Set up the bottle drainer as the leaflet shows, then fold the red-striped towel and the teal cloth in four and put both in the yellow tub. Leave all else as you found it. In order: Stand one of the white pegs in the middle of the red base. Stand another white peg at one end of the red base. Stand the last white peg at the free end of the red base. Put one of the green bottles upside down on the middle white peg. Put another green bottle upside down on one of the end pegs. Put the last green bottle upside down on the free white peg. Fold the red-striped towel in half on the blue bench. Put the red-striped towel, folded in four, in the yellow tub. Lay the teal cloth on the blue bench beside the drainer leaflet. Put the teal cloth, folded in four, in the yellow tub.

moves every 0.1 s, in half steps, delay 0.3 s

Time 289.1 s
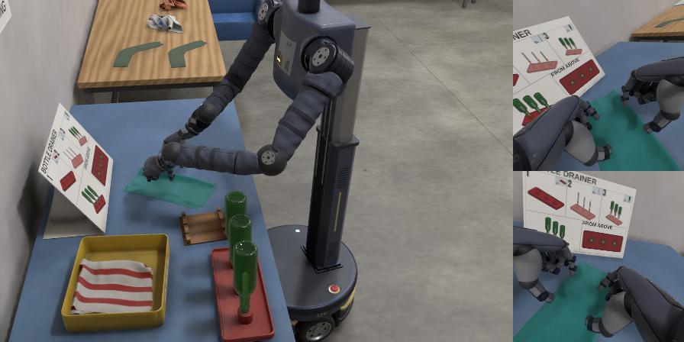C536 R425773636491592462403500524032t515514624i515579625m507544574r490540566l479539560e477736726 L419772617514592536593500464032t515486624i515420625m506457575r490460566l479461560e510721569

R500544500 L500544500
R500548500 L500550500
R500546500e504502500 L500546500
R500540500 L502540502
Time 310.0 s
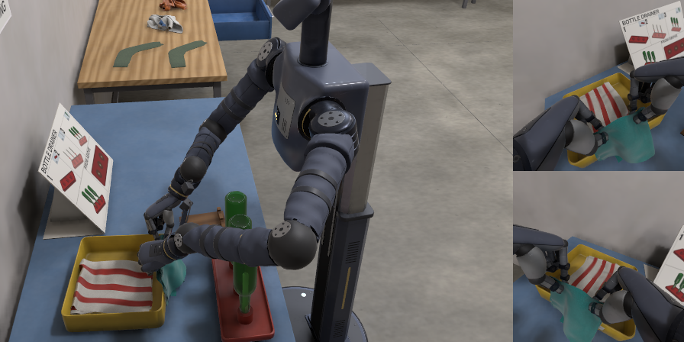C536 R431757518506592462401500485000t518536625i517551625m507545563r490543556l478542551e464728619 L433757497500592539600500500000t517465624i517451625m506455563r490457556l478458551e514678434

R439532495499502510500e493492489 L437530496499500510500
R441532497499502508500 L441532495499498510500
R443530497499500508500 L445532495499498508500
R449528498499500508500 L449528496499500508500
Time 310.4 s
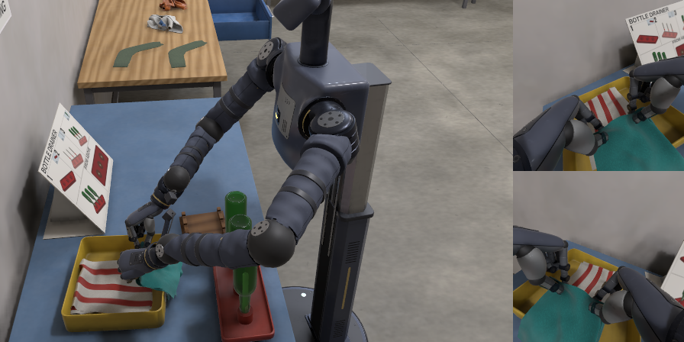C536 R417763516499592461401493485000t518536625i517551626m507545563r490543556l478542551e461726618 L418764496494592539600507500000t517465624i517451625m506455563r490457556l478458551e504682439

R457526497499500506500 L453524498499500508500
R459524497499500506500 L459526497499500506500
R460524499499500506500 L461526497499498506500
R461524497499500506500 L459526497499498506500
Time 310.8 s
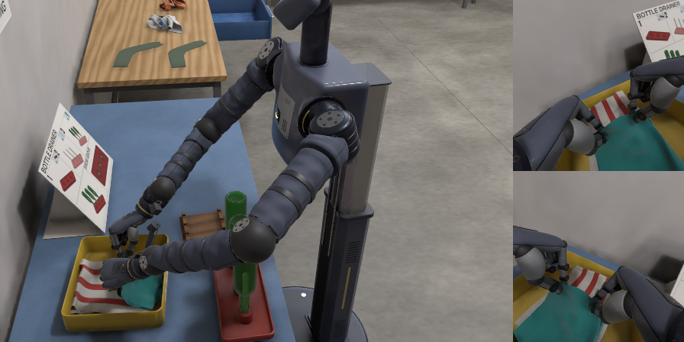C536 R404770515494592461402487485000t518536625i517551626m507545563r490543556l478542551e460725614 L406770495488591539599513500000t517465624i517451625m506455563r490457556l478458551e495687446

R461526497499502506500 L461526497499500504500
R464524498501502506500 L461522497499500506500
R468520500501500506500e493490479 L466520498
R482510498 L480512498
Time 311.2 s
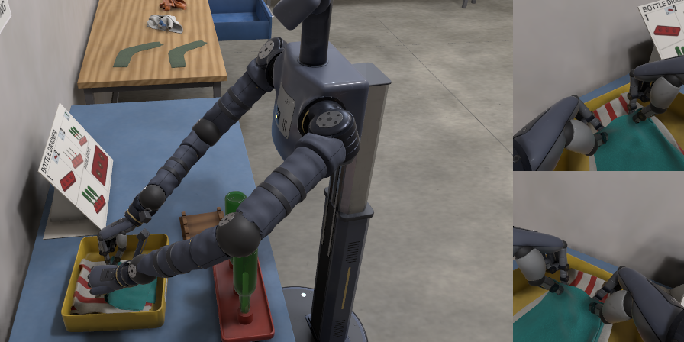C536 R395776515490591460403483485000t518536625i517551626m507545563r490543556l478542551e459724610 L397777494484591538598517501000t517465624i517451625m506455563r490457556l478458551e488690454

R494502501 L492502499500500502500
hold
L502498500
hold
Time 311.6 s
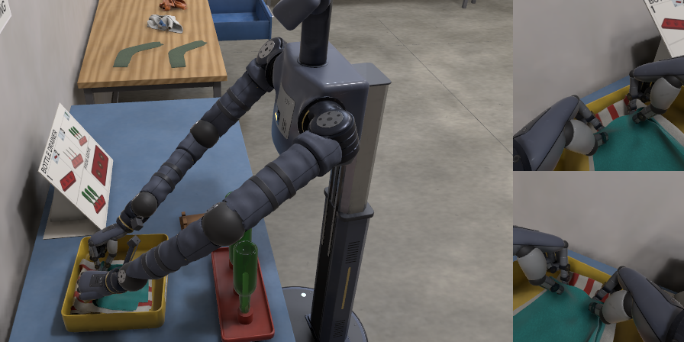C536 R388780514487591460403480485000t518536625i517551626m507545563r490543556l478542551e458722605 L390781494481591538598520500000t517465624i517451625m506455563r490457556l478458551e481691463

hold
Rt500521491i503481491m500499502r500500501l501499501 Lt500480492i503517491m500500502r500500501l501501501
Rt498505497i500499498m500499506r500499504l501498504 Lt499495498i500499499m500501506r500501504l501503503
R500500500t497491499i498515500m499499510r500498508l500499505 Lt498508500i498480502m500503508r500502508l501502507
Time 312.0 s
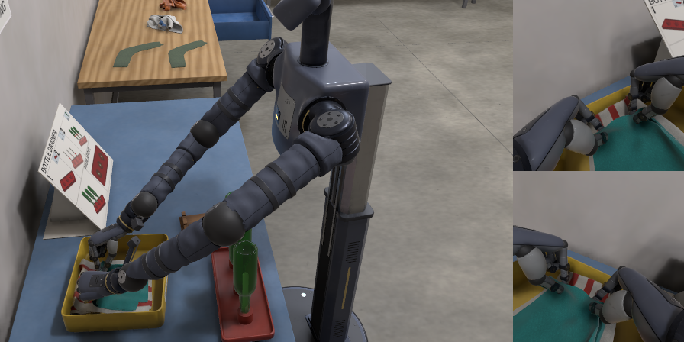C536 R388780514487591460403479485000t518536625i517551626m507545563r490543556l478542551e458722605 L390780494481591538598521500000t517465624i517451625m506455563r490457556l478458551e481691463

Rt498487500i498520500m499499509r500499505l500498507 Lt498512501i498481500m500501508r500501505l500501504
Rt498485501i498518500m500500502 Lt498513501i498483500m500500505l500500502
Rt499493501i499508500m500500502r500500502 Lt499506500i499494499m500499503r500500502l500500502
Rt500498500i500501500
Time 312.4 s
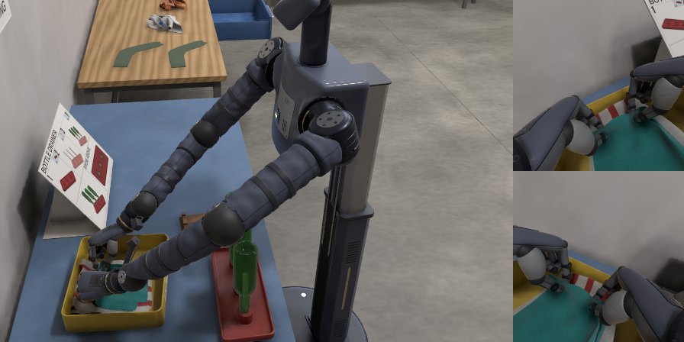C536 R388780514487591460403479485000t517536623i517554625m507544569r490541560l479540554e458722605 L390780494481591538598521500000t517464623i517445625m506457568r490459560l479460554e481691463

Rt500501500i500498500r500500502 Li500501500r500500502
R502484502r500500502 L502484500m500500501r500500502l500500501
R502466502 L502464498
R500450504 L503448496r500501501
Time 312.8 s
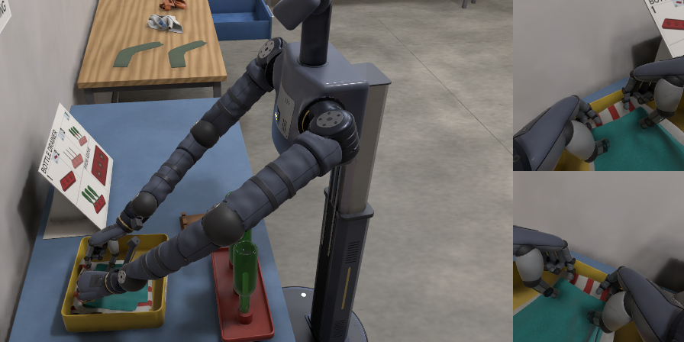C536 R388780514487591460403479485019t515523625i515571625m506543573r490541564l478539559e458722605 L390780494481591538598521500017t515476624i515430625m506457574r490459564l478461558e481691463

R505440505t500497500i500502500 L505440495t500503500i500497500l501500501
R512434513498500502500t500495500i500505500e487490538 L513436492500500504500t500505500i500495500
R520432518499500506500e489494544 L523434489499500506500i500496500
R533426526499500510500e496500553 L538428483499500508500
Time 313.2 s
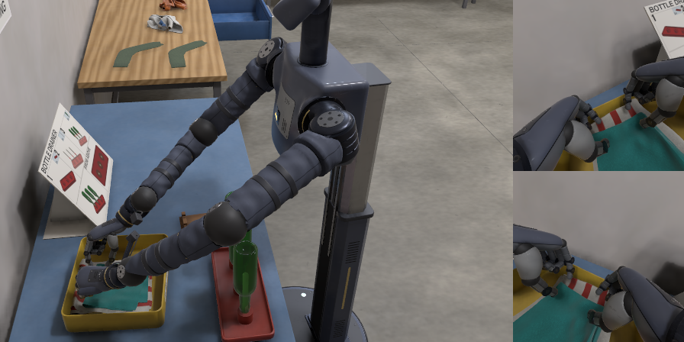C536 R388774515487591460403479485017t515524624i515570625m506543574r490541566l478539559e457721608 L390774493481591538598521500017t515476624i515430625m506457574r490459566l478461559e483687458

R544422533499500512500 L550420478499500512500
R549420538499500512500 L555418475500500514500
R551420540499500512500 L555418475500500514500
R549420540500500514500e502494550 L554420477500502514500
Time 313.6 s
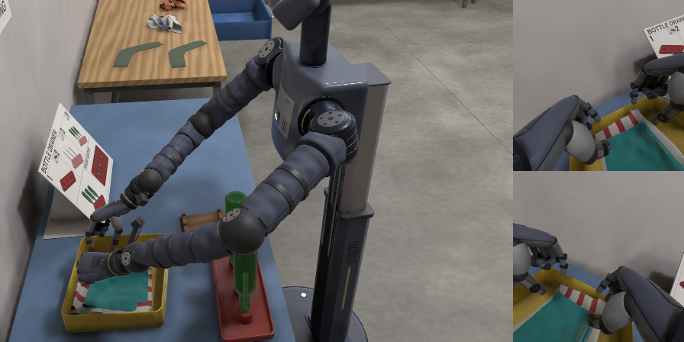C536 R393759519482590459404475486024t515519625i515574625m506544574r490541566l478539559e455720617 L395759491477590537597525501024t515480624i515426625m506457574r490460566l479461560e494683446

R547426539499500512500e501490544 L552426479501502512500
R538440530499500510500e502492532 L542440483501500510500
R527458521499500508500 L531458486501500506500
R515478510 L517478492500502504500
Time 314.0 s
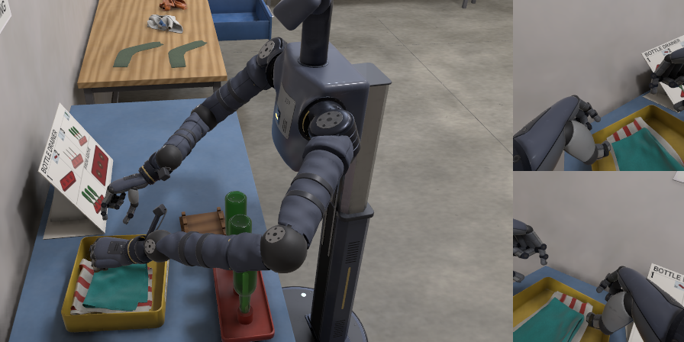C536 R403740527473587459407465486025t515519624i515575625m506544574r490541566l478539559e456720629 L406740485467587536594535500024t515481624i515426625m506457574r490460566l479461560e513682435

hold
R498500500
hold
hold
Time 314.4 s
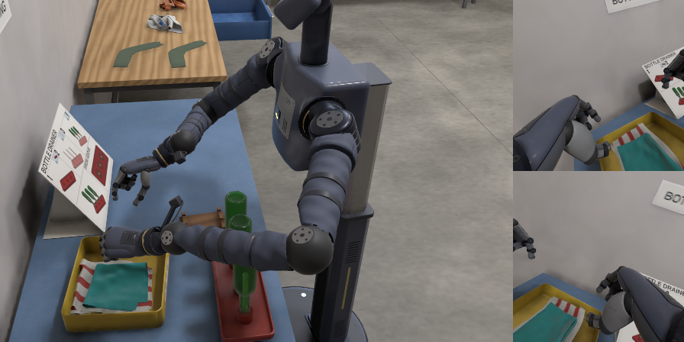C536 R410730533468585458410459486025t515519624i515575625m506544574r490541566l478539559e456719635 L413730482462585536591541500024t515481624i515426625m506457574r490460566l479461560e523678431

hold
hold
hold
hold
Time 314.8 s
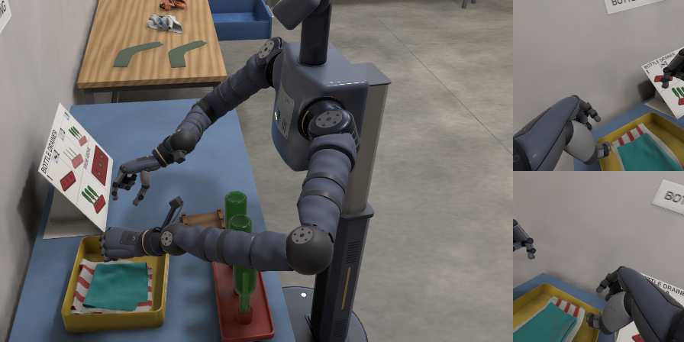C536 R409730533468585458410459486025t515519624i515575625m506544574r490541566l478539559e456719635 L413730482462585536591541500024t515481624i515426625m506457574r490460566l479461560e523678431

hold
hold
hold
hold
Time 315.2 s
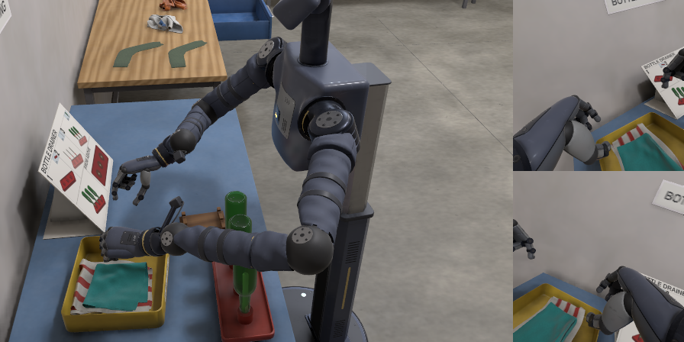C536 R409730533468585458410459486025t515519624i515575625m506544574r490541566l478539559e456719635 L413730482462585536591541500024t515481624i515426625m506457574r490460566l479461560e523678431

hold
hold
hold
hold
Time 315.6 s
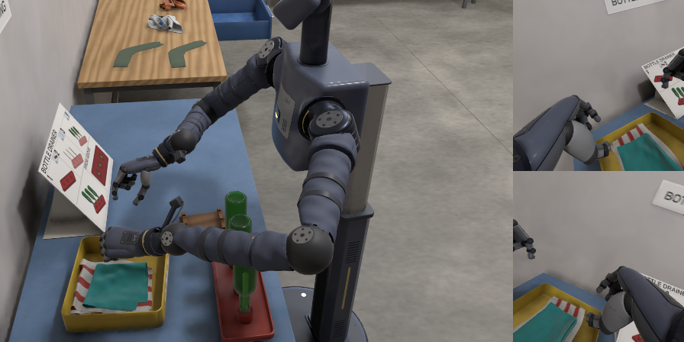C536 R409730533468585458410459486025t515519624i515575625m506544574r490541566l478539559e456719635 L413730482462585536591541500024t515481624i515426625m506457574r490460566l479461560e523678431

hold
hold
hold
hold
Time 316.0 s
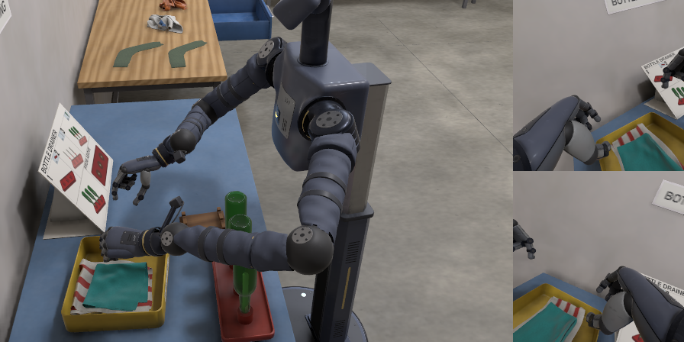C536 R409730533468585458410459486025t515519624i515575625m506544574r490541566l478539559e456719635 L413730482462585536591541500024t515481624i515426625m506457574r490460566l479461560e523678431

done
